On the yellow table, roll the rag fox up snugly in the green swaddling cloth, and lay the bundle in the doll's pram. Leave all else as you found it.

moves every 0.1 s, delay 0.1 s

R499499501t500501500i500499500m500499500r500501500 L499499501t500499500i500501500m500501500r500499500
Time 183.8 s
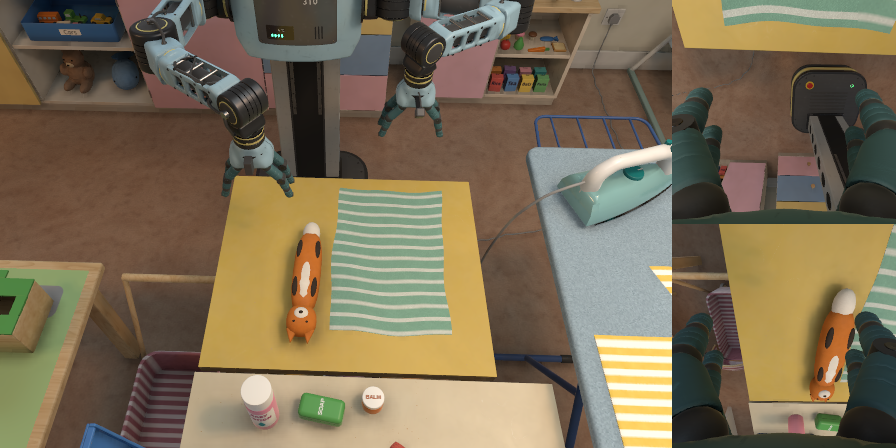C555 R460712424500600500600500498112t519434631i519566631m481566631r481434631e409667481 L544717472500600500400500502111t519566631i519434631m481434631r481566631e601674522

R494501499t500512500i500488500m500488500r500512500 L494500502500492500500t500488500i500512500m500512500r500488500
R486505496 L486502504500480500500
R478508494t500511500i500489500m500489500r500511500 L478503506500470500500t500489500i500511500m500511500r500489500
R474509492t500503501i500494501m500494501r500506501 L474503507500464500500t500489500i500511500m500511500r500489500
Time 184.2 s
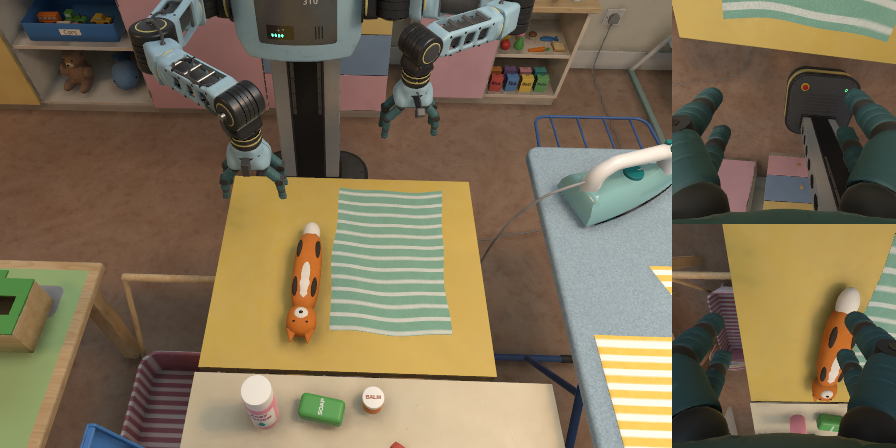C555 R458713423500600500600500498095t519445631i519556632m481556632r481444632e409668481 L542718472500600500401500489095t519555631i519444631m481444631r481556631e600674521

R473509492t500515501i500476501m500476501r500524501 L473503508500462500500t500489500i500511500m500511500r500489500
R473509492t500504500i500493501m500493501r500507501 L474504508500461500500t500489500i500511500m500511500r500489500
R473509492t500513500i500480500m500480500r500520500 L474504508500461500500t500491500i500511500m500511500r500489500
R473509492t500493499i500511498m500511498r500489498 L473504508500461500500t500496500i500504500m500504500r500496500e489493481
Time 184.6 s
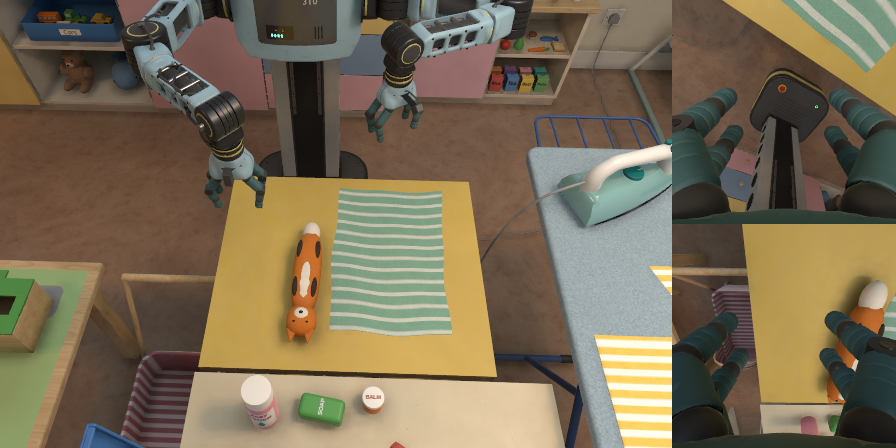C555 R449716420500600500600500498071t519454632i519542633m481542633r481458633e404670481 L533719475500600500415500448071t519543631i519455631m481455631r481545631e598673516

R473509492t500493499i500511498m500511498r500489498 L473504508500461500500t500496500i500504500m500504500r500496500e488492481
R474509492 L474504508500461500500t500497500i500504500m500504500r500496500
R474509492 L474504508500462500500t500489499i500517498m500517498r500483498
R474509492 L474504508500462500500t500495499i500507499m500507499r500493499
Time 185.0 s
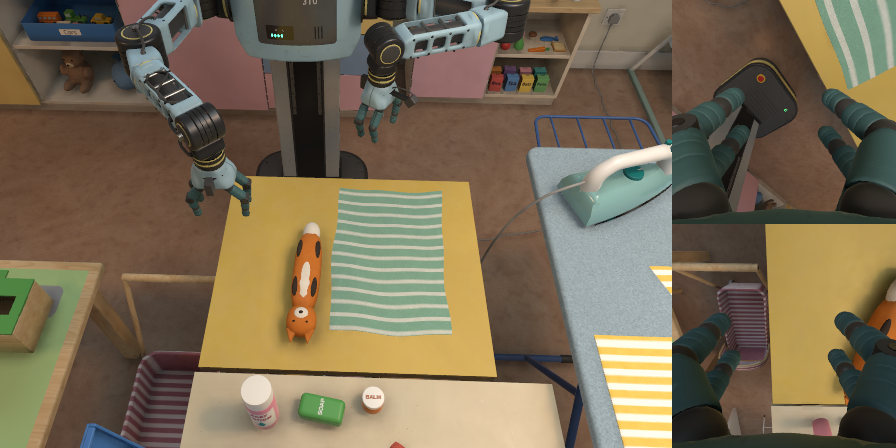C555 R440719417500600500600500498086t519449631i519550631m481550631r481450631e401671482 L524720477500600500446500416060t519538631i519461632m481461632r481539631e594670509

R474509492 L474504507500462500500t500502500i500499500m500499500r500501500
R473509492 L474504507500461500500
R479508494 L479503506500469500500
R487505497 L487501505500481500500i500497500m500497500r500503500
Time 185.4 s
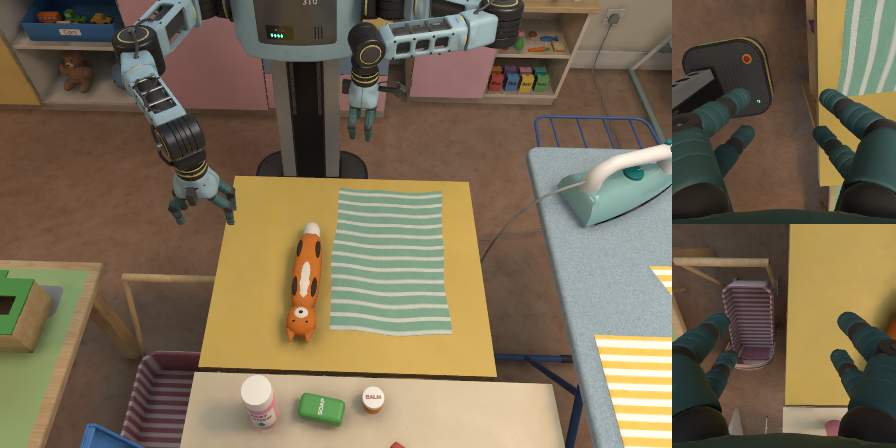C555 R432722414500600500600500498087t519448631i519551631m481551631r481449631e398673483 L516722479501600500487500401056t519537631i519464631m481464631r481536631e589669503

hold
hold
L500500501
R500499501
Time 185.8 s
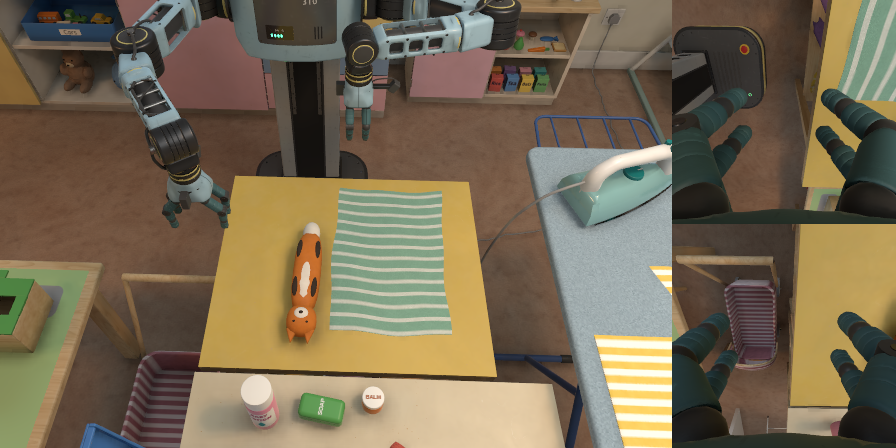C555 R430723413500600500600500498087t519448631i519552631m481552631r481449631e397674483 L514722480501600500498500400059t519538631i519462631m481462631r481538631e587668500

B500501500
B502507499
B506518498
B511530497
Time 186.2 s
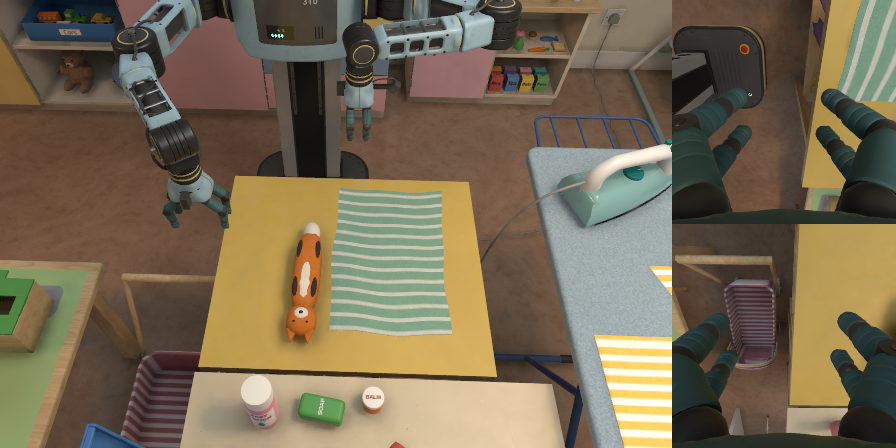C555 R430723413500600500600500498087t519448631i519552631m481552631r481448631e399674482 L514722479501600500498500400059t519538631i519462631m481462631r481538631e588668500

B515541497
B518549496
B520555495
B522559495
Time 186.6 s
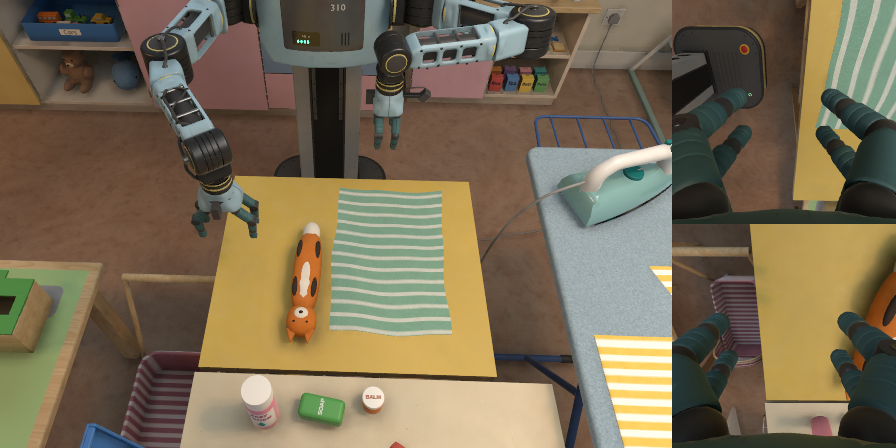C555 R448723406500600500600500497087t519448631i519552631m481552631r481448631e414674477 L533722471500600501497501400059t519538631i519462631m481462631r481538631e603668493

B522561495
B521560494
B520556495
B518549496
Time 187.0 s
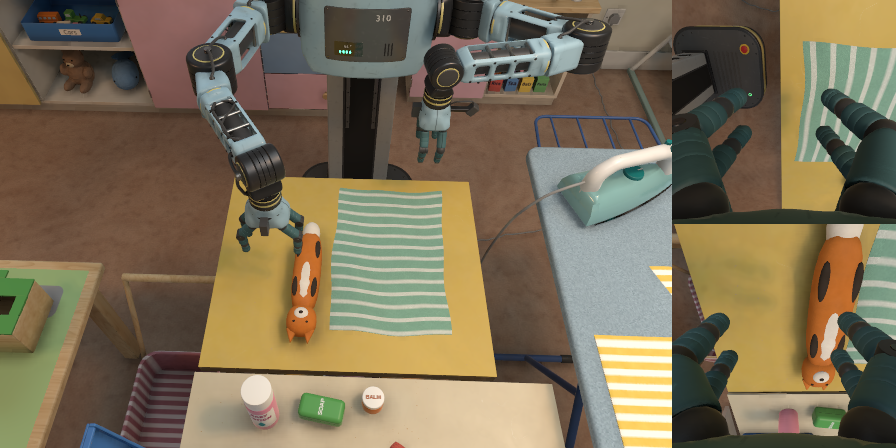C555 R471723397500600500600500495087t519448631i519552631m481552631r481448631e438674468 L557722461500600501495501400059t519538631i519462631m481462631r481538631e627668481

B515541496
B511531497
B507520498
hold
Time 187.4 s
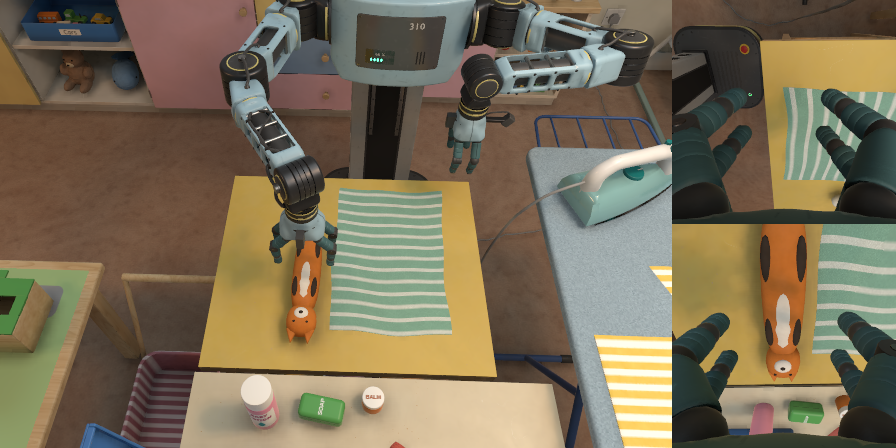C555 R486723390500600500600500494087t519448631i519552631m481552631r481448631e455674462 L572722453500600501494501400059t519538631i519462631m481462631r481538631e644668472

hold
hold
R497519501 B500501500
R498538499t500505500i500494500m500494500r500506500
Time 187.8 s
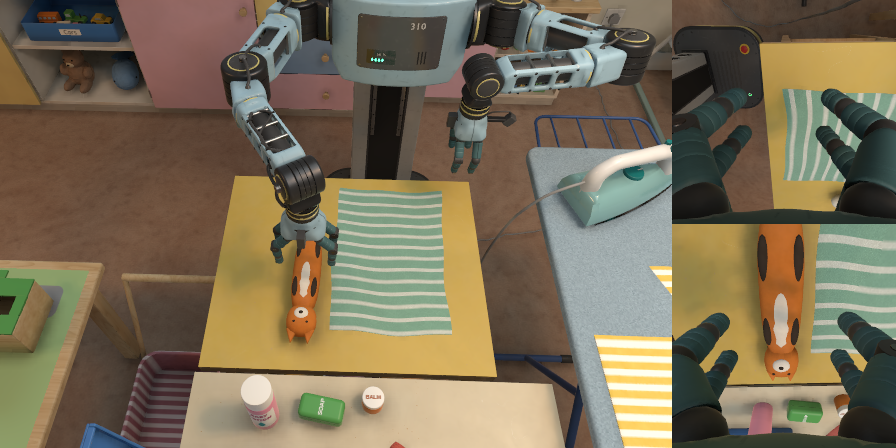C555 R485723390500600500600500494087t519448631i519552631m481552631r481448631e456674461 L572722454501600500494500400059t519538631i519462631m481462631r481538631e646668471

R497550498500501500500t500511500i500488500m500488500r500512500
R495551499t500511500i500488500m500488500r500512500
R494547501t500511500i500488500m500488500r500512500
R496540502t500512500i500488500m500488500r500512500
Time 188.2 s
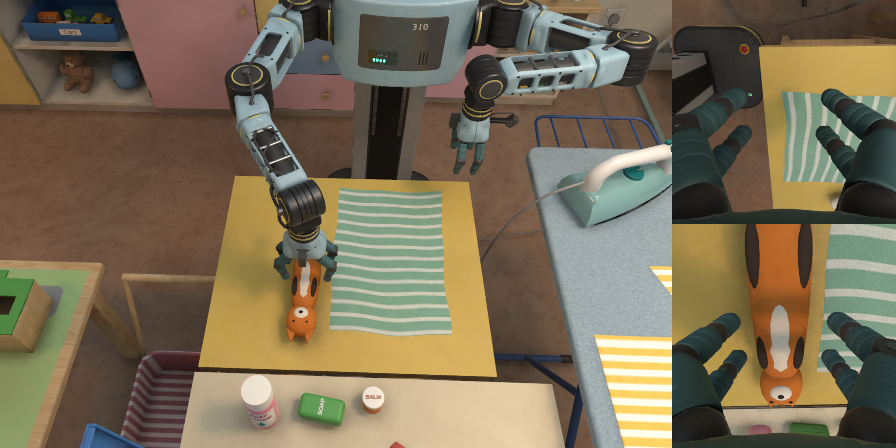C555 R485741389500600501600500493065t519459631i519540631m481540631r481460631e457682461 L573722453500600501494501400059t519538631i519462631m481462631r481538631e647668471

R498526501499500500500t500512500i500488500m500488500r500512500
Rt500512500i500497500m500492500r500508500
Rt500504499i500494499m500494499r500506499
Rt500508498i500487498m500487498r500513498
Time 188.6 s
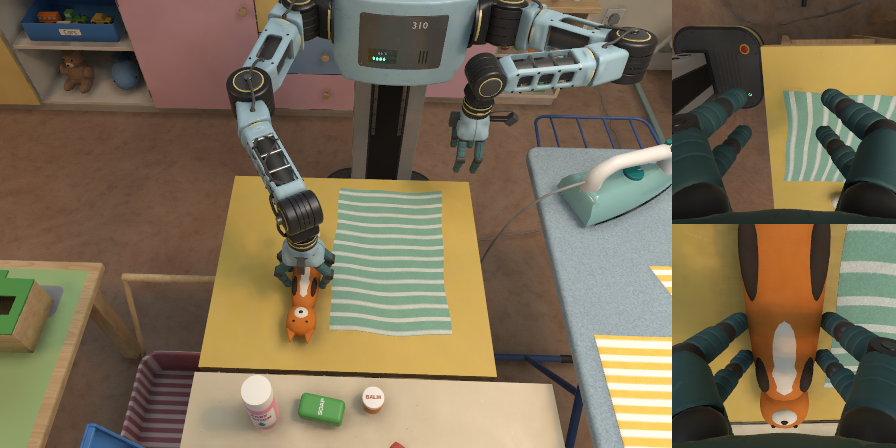C555 R484745390500600499600500493057t519465632i519537631m481537631r481464631e457685461 L573722454500600500494500400059t519538631i519462631m481462631r481538631e647668471

Rt500511498i500481497m500481497r500518497
hold
R499509501
R499508501
R499501501
R499493501
R499482501e499490499
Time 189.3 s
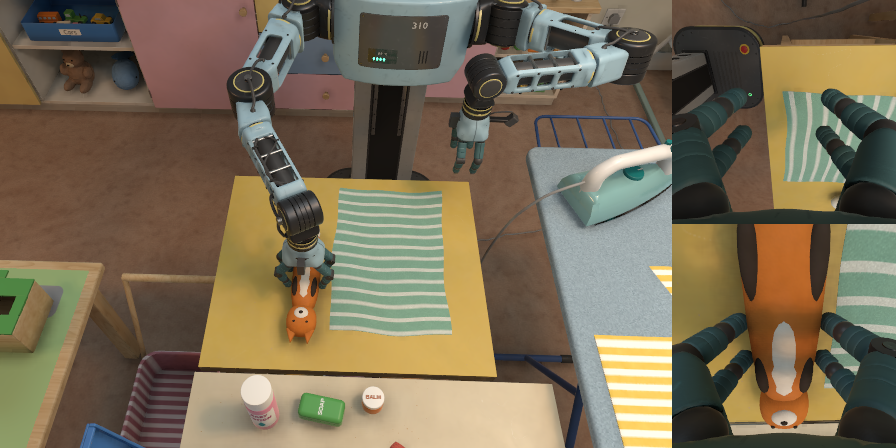C555 R484745390500600499600500493056t519464631i519536630m481536631r481464631e457685461 L573722453500600500494500400059t519538631i519462631m481462631r481538631e647668471

R500473501e498485501
R501474502
hold
hold
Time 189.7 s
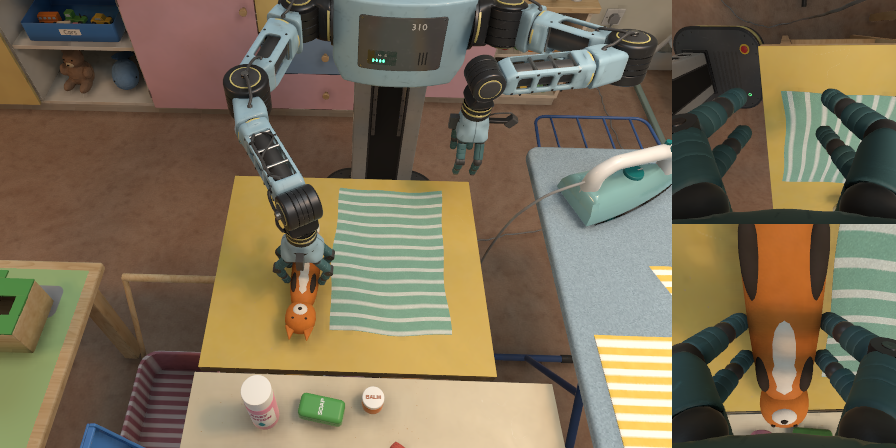C555 R484739389500600500600500493055t519465631i519536631m481536631r481464631e456681461 L573722453500600500494500400059t519538631i519462631m481462631r481538631e647668471

R500498501
hold
hold
R512498507500487500500 Lt500488500i500512500m500512500r500488500
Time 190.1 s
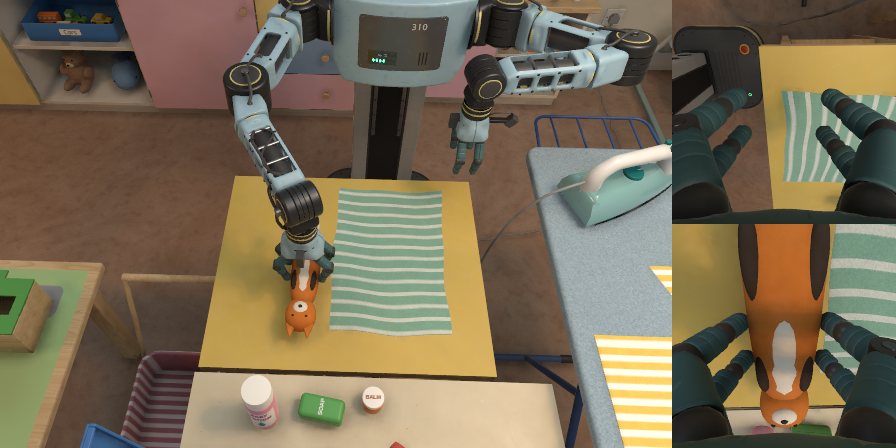C555 R484738389500600500600500493055t519465631i519536631m481536631r481464631e456681461 L573722453500600501494501400059t519538631i519462631m481462631r481538631e647668471

R525499512500474500500 L499500501
R535499517500464500500 Lt500488500i500512500m500512500r500488500
R538499518500461500500 L498500501t500496499i500505499m500505499r500495499
R538499519500460500500 L498500501t500487496i500520494m500520494r500480494
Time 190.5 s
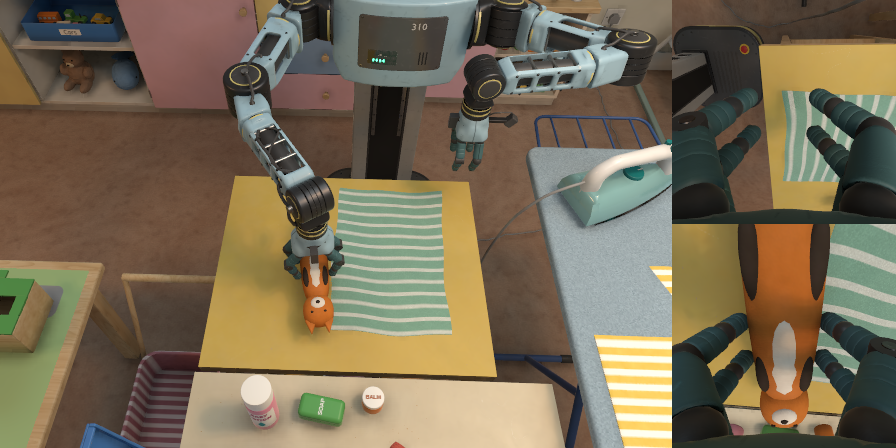C555 R491738392500600500599500516055t519465631i519536631m481536631r481464631e456681461 L573722453500600501494501400038t519527631i519472631m481472631r481528631e647668471

R538499519500460500500e509497496 L498500501t500496499i500506499m500506499r500494499
R538500519500460500500 Lt500487496i500520493m500520493r500480493
R538499518500460499500 L498500501t500503502i500496502m500496502r500504502
R538499518501461499500 Li500494503m500494503r500506503
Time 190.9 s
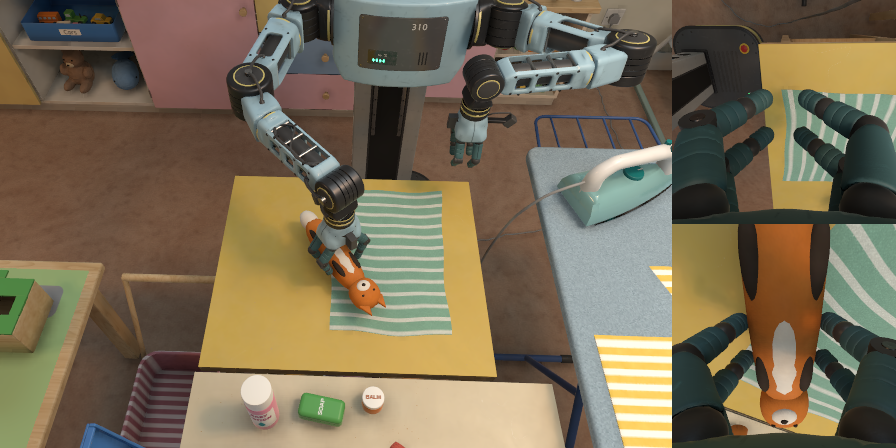C555 R503738398500600500581500559055t519465631i519536631m481536631r481464631e458680460 L572722453500600501494501400017t519518629i519484629m481484629r481516629e646668470

R538499519501461500500 L498501500i500490504m500490504r500510504
R539501519500461500500 L498501500
R539503519500461500500
R538509519500465499500 L498500501
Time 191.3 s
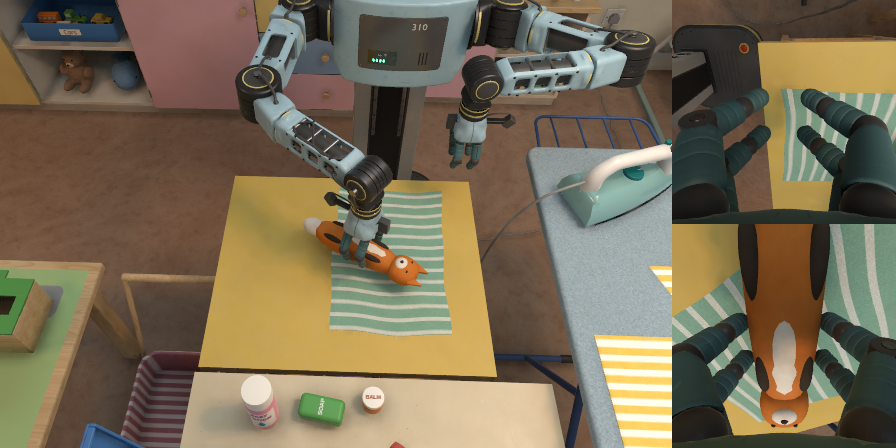C555 R518738405500600500541500591055t519465631i519536631m481536631r481464631e464681458 L571723453500600501494501400025t519521631i519479631m481479631r481521631e646668470

R535515517500470499500e518506497 L498500501499500500500
R526522513500479499500e515508498 L498500501
R517524509500487500500 L498500501
R508518505
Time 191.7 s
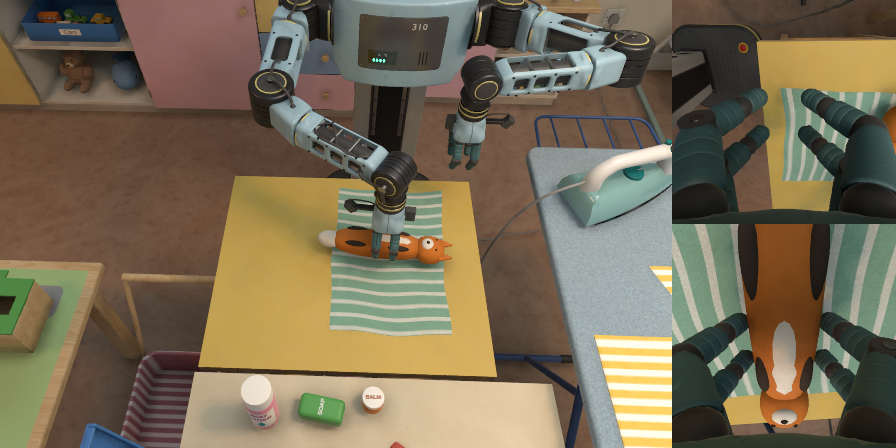C555 R528743409500600500512500599055t519465631i519536631m481536631r481464631e469683458 L571723453500600500494500400026t519521631i519479631m481479631r481521631e645668469

hold
hold
hold
hold
